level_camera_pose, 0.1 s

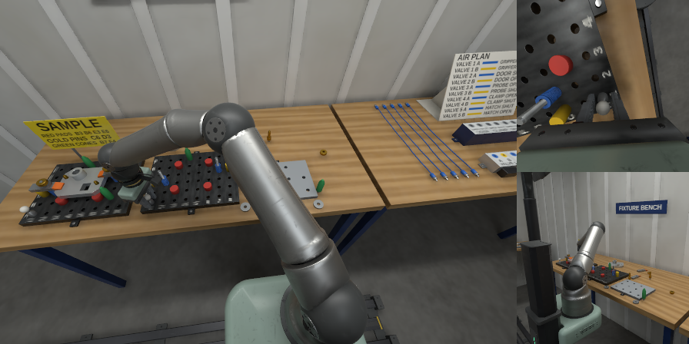R -381 629 379, 0 100 0, -14 0 -99, 29. Base. Camera 665, 0 78 63, 100 0 0
R405657345500600500486500401029 B500500500

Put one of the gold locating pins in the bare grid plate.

R405650345500600500486500401029
